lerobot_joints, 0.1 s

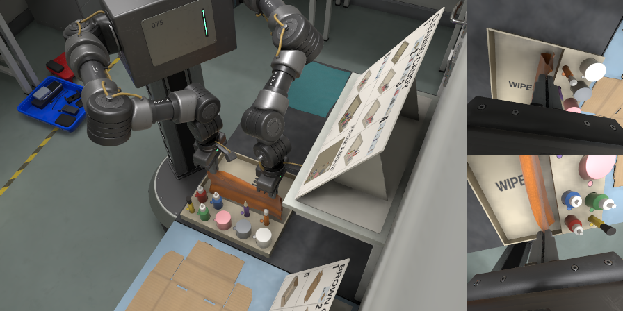R joints 100 9 -110 112 -69 3 -23, 437 -73 121, 0 0 -100, 57 -82 0, 2. L joints 101 -4 -124 67 -62 24 18, 599 39 120, 0 0 -100, 57 -82 0, 2. Torso joints 746. Base. Camera 1223 -306 1253, -56 22 -80, 45 89 -8
{"right_j1.pos": 100.3, "right_j2.pos": 9.3, "right_j3.pos": -110.1, "right_j4.pos": 112.5, "right_j5.pos": -69.0, "right_j6.pos": 2.6, "right_j7.pos": -22.8, "right_grip.pos": 2, "left_j1.pos": 101.4, "left_j2.pos": -4.4, "left_j3.pos": -124.0, "left_j4.pos": 66.7, "left_j5.pos": -61.6, "left_j6.pos": 23.9, "left_j7.pos": 18.4, "left_grip.pos": 2, "t1.pos": 745.9, "forward.pos": 0.0, "left.pos": 0.0, "turn_left.pos": 0.0}

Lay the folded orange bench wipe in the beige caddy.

{"right_j1.pos": 98.7, "right_j2.pos": 6.9, "right_j3.pos": -111.8, "right_j4.pos": 111.9, "right_j5.pos": -67.4, "right_j6.pos": 0.5, "right_j7.pos": -21.2, "right_grip.pos": 1, "left_j1.pos": 100.0, "left_j2.pos": -2.0, "left_j3.pos": -123.8, "left_j4.pos": 70.3, "left_j5.pos": -60.6, "left_j6.pos": 20.6, "left_j7.pos": 19.4, "left_grip.pos": 0, "t1.pos": 747.7, "forward.pos": 0.0, "left.pos": 0.0, "turn_left.pos": 0.0}
